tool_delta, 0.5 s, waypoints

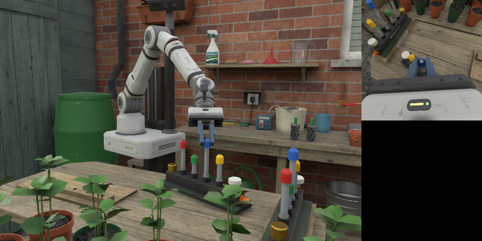R 81 195 873, 0 66 -75, -100 0 0, 20. Camera 373, 0 15 99, 100 -1 0

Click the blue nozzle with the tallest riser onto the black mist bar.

R500501501499499499480
